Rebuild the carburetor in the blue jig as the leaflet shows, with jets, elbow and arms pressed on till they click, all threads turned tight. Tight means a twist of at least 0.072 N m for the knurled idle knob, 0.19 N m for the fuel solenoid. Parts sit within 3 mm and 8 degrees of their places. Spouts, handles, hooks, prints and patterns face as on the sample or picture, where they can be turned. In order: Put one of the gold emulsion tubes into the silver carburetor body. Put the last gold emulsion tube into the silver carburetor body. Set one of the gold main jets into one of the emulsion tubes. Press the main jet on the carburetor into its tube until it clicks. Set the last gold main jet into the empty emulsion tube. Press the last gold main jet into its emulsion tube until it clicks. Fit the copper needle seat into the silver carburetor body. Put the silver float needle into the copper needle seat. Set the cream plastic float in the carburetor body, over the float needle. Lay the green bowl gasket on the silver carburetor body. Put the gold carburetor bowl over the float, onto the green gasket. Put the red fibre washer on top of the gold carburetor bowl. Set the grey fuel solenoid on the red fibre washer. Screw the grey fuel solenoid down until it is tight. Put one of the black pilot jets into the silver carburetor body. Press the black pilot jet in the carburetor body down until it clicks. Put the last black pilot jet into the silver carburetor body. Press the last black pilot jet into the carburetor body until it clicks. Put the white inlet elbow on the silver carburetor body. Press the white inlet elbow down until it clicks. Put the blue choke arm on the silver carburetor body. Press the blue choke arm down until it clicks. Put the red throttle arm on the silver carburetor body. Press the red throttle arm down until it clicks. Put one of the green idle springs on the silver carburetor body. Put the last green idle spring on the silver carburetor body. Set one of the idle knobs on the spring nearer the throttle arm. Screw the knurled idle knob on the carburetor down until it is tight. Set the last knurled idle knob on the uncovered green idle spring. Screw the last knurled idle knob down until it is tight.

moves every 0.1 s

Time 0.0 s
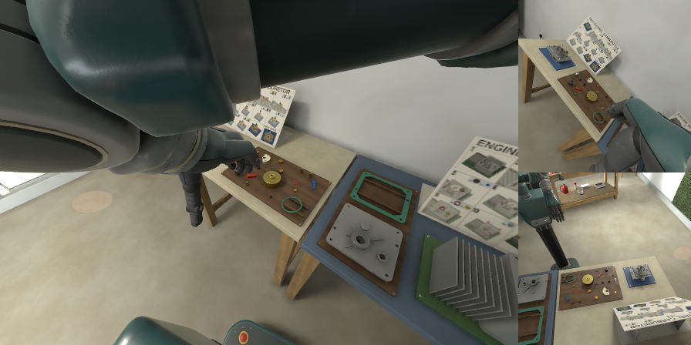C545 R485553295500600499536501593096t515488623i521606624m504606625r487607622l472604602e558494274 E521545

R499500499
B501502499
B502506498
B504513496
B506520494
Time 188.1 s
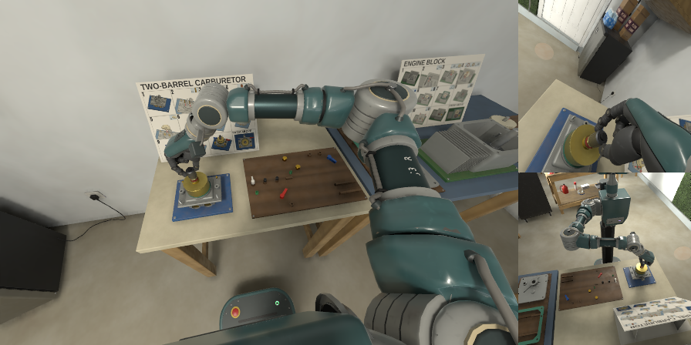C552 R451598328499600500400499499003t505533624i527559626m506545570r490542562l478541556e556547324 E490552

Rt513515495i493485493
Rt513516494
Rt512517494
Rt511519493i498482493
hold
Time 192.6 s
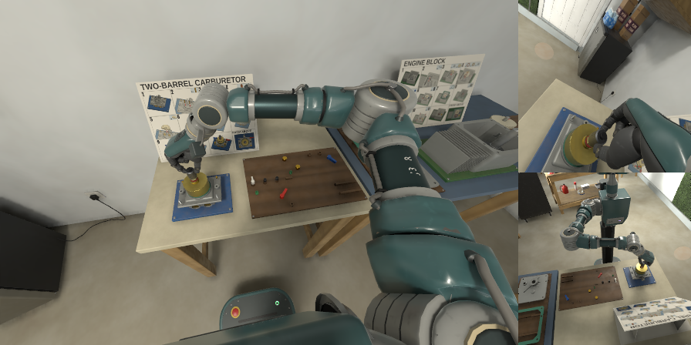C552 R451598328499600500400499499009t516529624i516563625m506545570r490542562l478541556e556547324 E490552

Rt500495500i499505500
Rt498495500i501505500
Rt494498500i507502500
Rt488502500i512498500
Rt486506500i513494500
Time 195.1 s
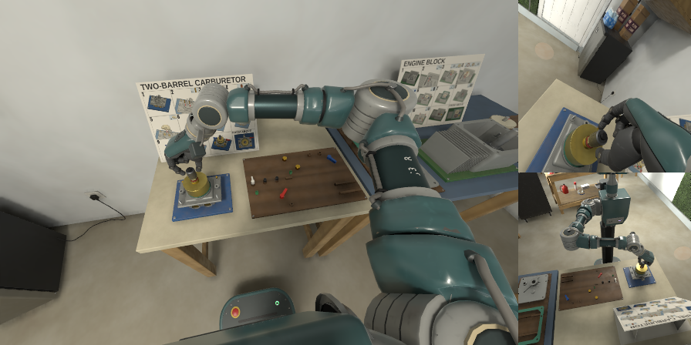C552 R451598328499600500400499499014t506526625i525566626m506545570r490542562l478541556e556547324 E490552

Rt495509499i504491499
Rt506513499i496487497
Rt512516497i491483494
Rt515511498i492486495
hold
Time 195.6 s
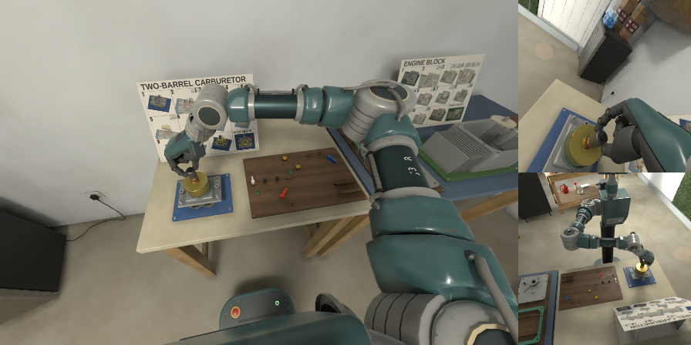C552 R451598328499600500400499499001t503536624i528558625m506545570r490542562l478541556e556547324 E490552

Rt514510498
Rt513512497i494486494
Rt514514495i494485493
Ri494484493
Rt513516494i494483493
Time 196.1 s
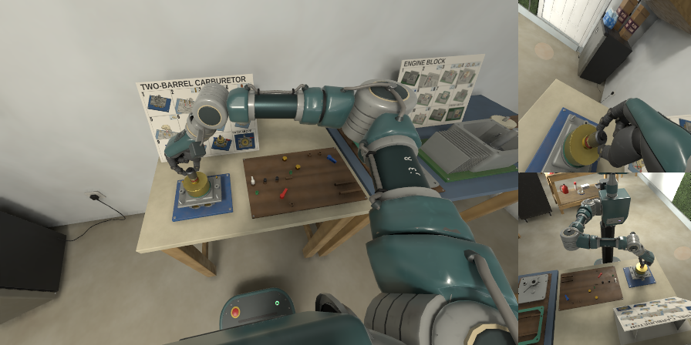C552 R451598328499600500400499499006t508531624i523561626m506545570r490542562l478541556e557547324 E490552

Rt512517494
hold
Rt504499500i498501500
Rt502497500i499503500
Rt502495500i500505500
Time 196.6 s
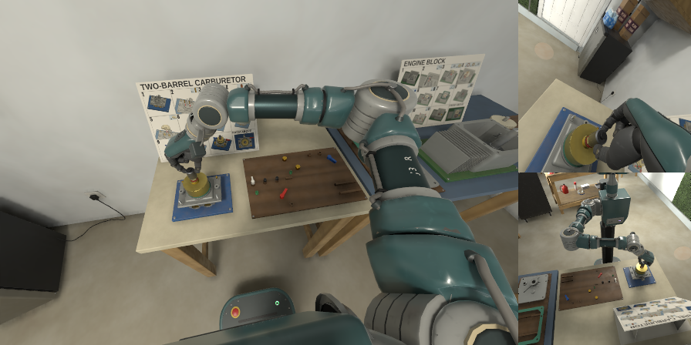C552 R451598328499600500400499499012t515528625i515565626m507545570r490542562l478541556e557547324 E490552

Rt499497500i503503500
Rt493499500i508501500
Rt487503500i512497500
R499500499t486506500i513494500
Rt491508499i507492499
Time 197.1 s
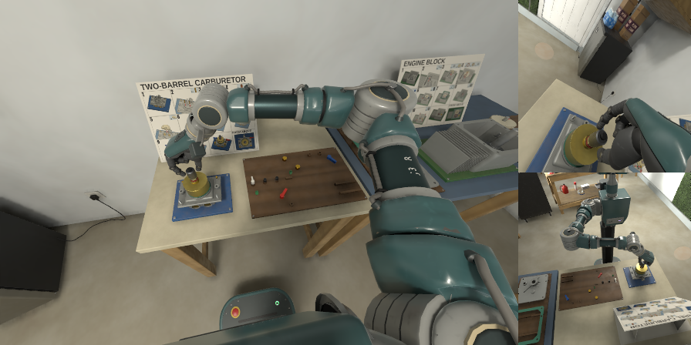C552 R451598328499600500400499499012t504527625i528565626m506545570r490542562l478541556e556547324 E490552

Rt501512499i499489498
Rt511516498i493484496
Rt513516497i491483494
Rt515510498i493486495
Ri493487494
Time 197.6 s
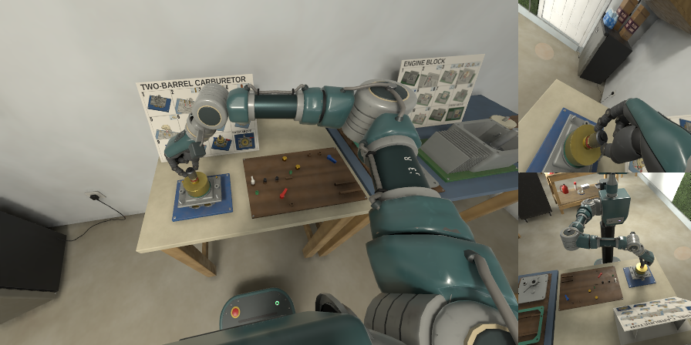C552 R451598328499600500400499499002t504535624i527558626m506545570r490542562l478541556e556547324 E490552

Rt515512497
Rt513513496i493485493
Rt513515495
Rt513516494i495483493
Ri496483493
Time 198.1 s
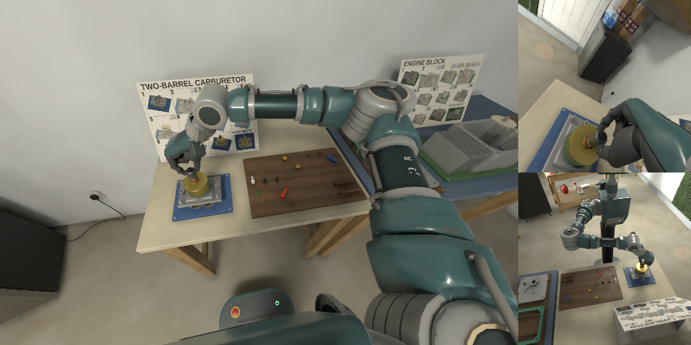C552 R451598328499600500400499499008t510530625i522562626m506545570r490542562l478541556e557547324 E490552

Rt511519493
hold
Rt502498500i498502500
Rt501495500i499504500
Rt499495500i500504500
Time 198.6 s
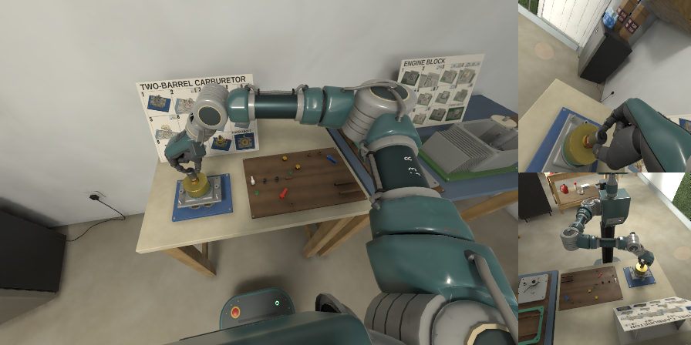C552 R451598328499600500400499499011t516528624i516564626m506545570r490542562l478541556e557547324 E490552

Rt495497500i505502500
Rt489501500i511499500
Rt485506500i513495500
R499500499t489508499i510493499
Rt498510499i503491498
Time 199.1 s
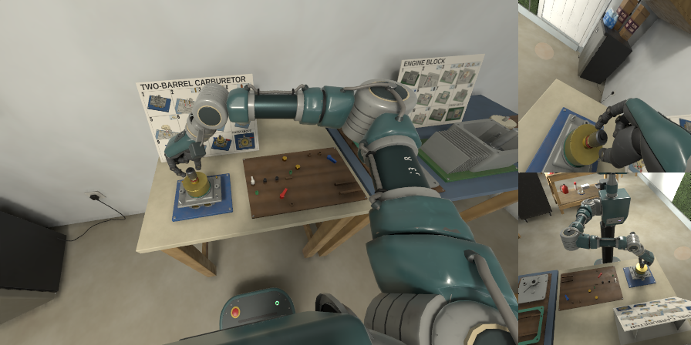C552 R451598328499600500400499499009t501529624i529563626m506545570r490542562l478541556e556547324 E490552

Rt507514498i495486496
Rt512516497i491483494
Rt514511499i492486496
Rt514510498
Rt515511497i495486494
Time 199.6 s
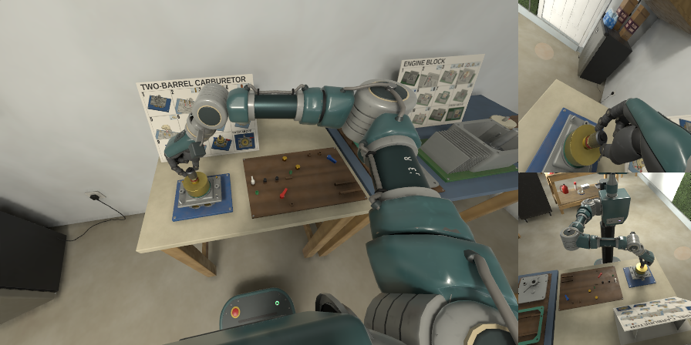C552 R450598328499600500400499499003t505533625i526559626m506545570r490542562l478541556e556547324 E490552

Rt514513496i495485493
Rt513514495i494485493
Rt513516495i493484493
Rt513517494
Ri496483493
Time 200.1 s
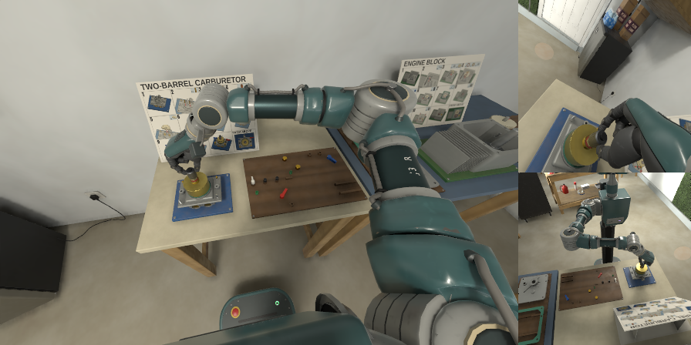C552 R451598328499600500400499499008t510530624i521562626m506545570r490542562l478541556e557547324 E490552

Rt511519493
Rt504499500i498501500
Rt502496500i500504500
Rt501495500i500505500
Rt497497500i503503500
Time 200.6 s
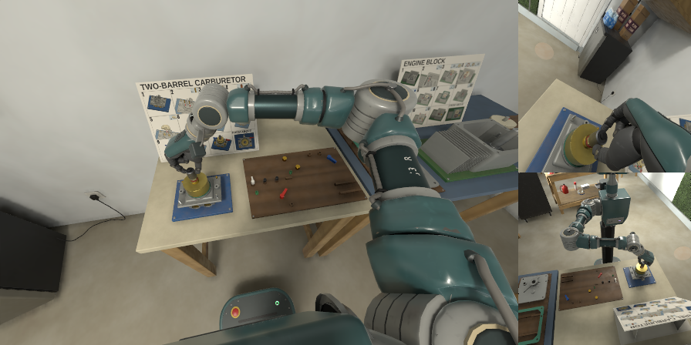C552 R451598328499600500400499499013t516527624i515566625m507545570r490542562l478541556e556547324 E490552

Rt491500500i509500500
Rt486504500i513496500
Rt486507500i512493500
Rt494508499i506492499
Rt504512499i498488498
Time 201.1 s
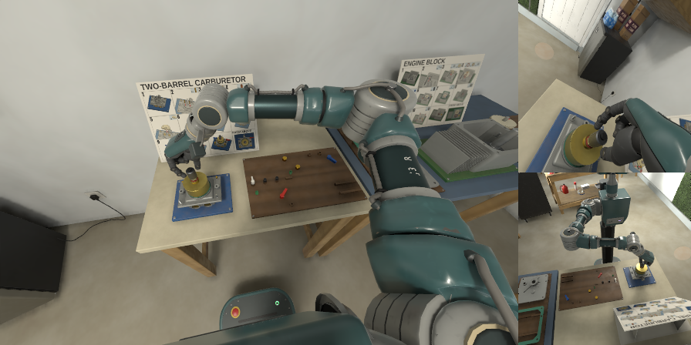C552 R451598328499600500400499499007t500531625i531561625m506545570r490542562l478541556e556547324 E490552

Rt512516497i492484495
Rt512516497i491483494
Rt514510498i493487495
Rt515511498
Rt515512497i494486494
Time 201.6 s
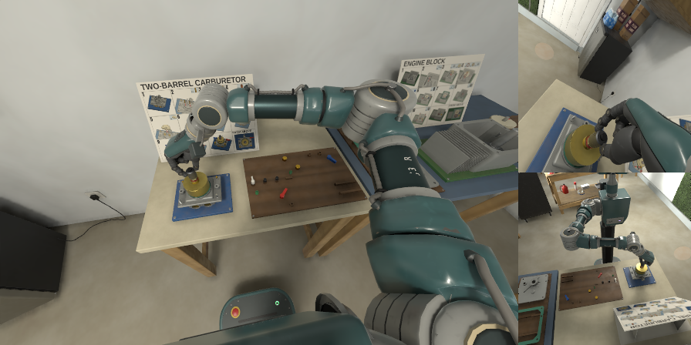C552 R450598328499600500400499499003t505533625i527559626m506545570r490542562l478541556e556547324 E490552

Rt514514495
Ri493485493
Rt513516494
Ri495483493
Rt511519493
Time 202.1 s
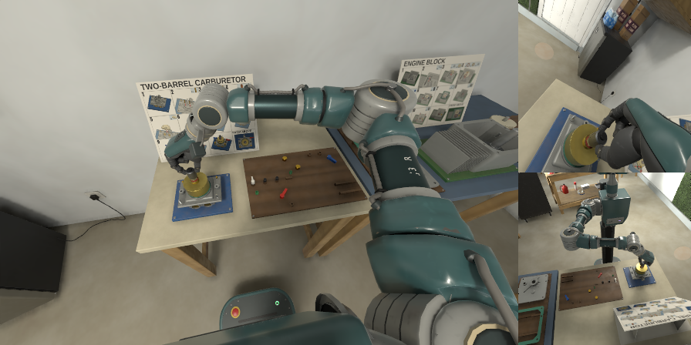C552 R451598328499600500400499499009t512530625i520562626m506545570r490542562l478541556e556547324 E490552

hold
Rt501498500i498503500
Rt500495500i499505500
Rt498495500i501505500
Rt493498500i506502500
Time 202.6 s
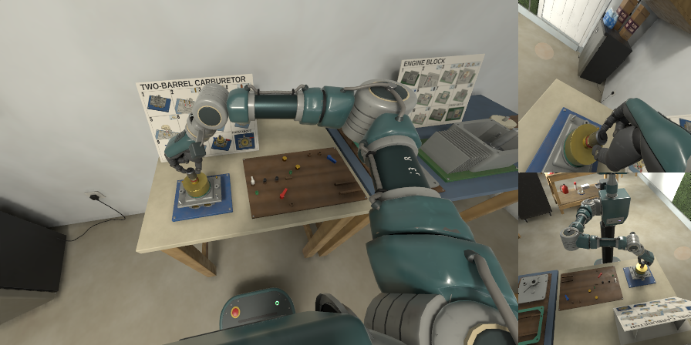C552 R451598328499600500400499499015t516525624i515567625m507545570r490542562l478541556e556547324 E490552

Rt488502500i512498500
Rt486506500i514494500
Rt490508499i509493499
Rt500511499i501490498
Rt509515498i494485496
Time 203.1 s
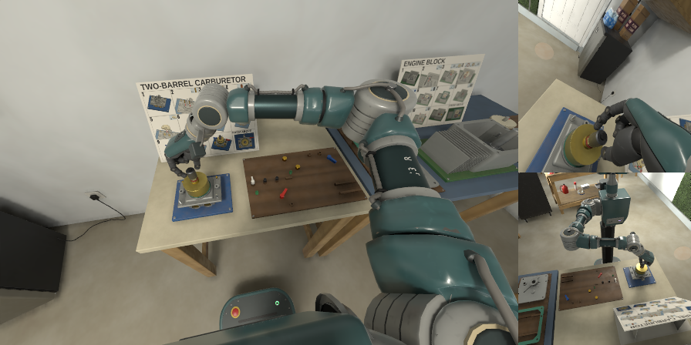C552 R451598328499600500400499499004t501533624i530560625m506545570r490542562l478541556e556547324 E490552

Rt513517497i491483494
Rt514510498i492486495
Rt514510498
Rt514511497i494486494
Rt513513496
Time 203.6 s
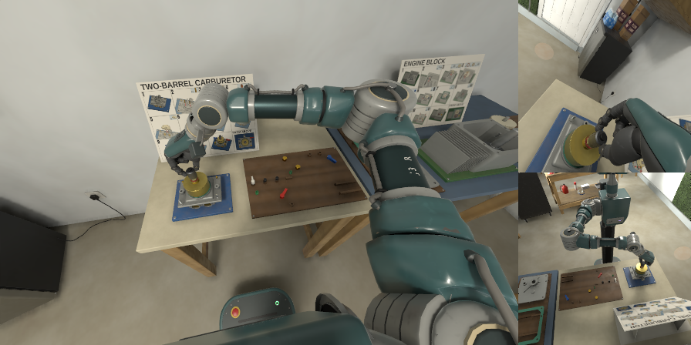C552 R450598328499600500400499499005t506532624i526560626m506545570r490542562l478541556e556547324 E490552

Rt513515495i494485493
Rt513516494
Rt512517494i495483493
Rt511518494
hold
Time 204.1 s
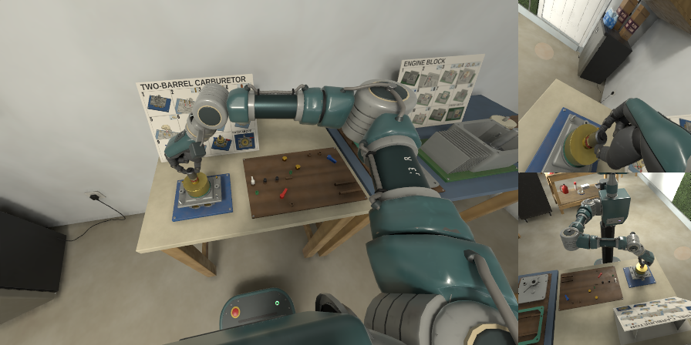C552 R451598328499600500400499499009t513529624i518563625m506545570r490542562l478541556e557547324 E490552

Rt502499500i499501500
Rt500496499i499504500
Rt500496499i500505500
Rt496497500i504503500
R499500499t490501500i510500500
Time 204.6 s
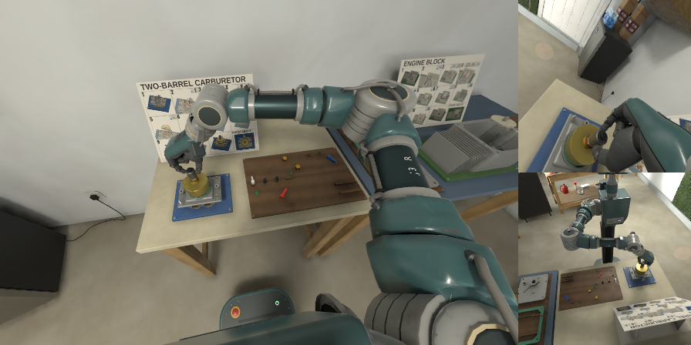C552 R451598328499600500400499499016t515525624i516567625m506545570r490542562l478541556e556547324 E490552

Rt485505500i513495500
Rt487507500i512493500
Rt495509500i504491499
Rt506513499i496487497
Rt513517497i492483494
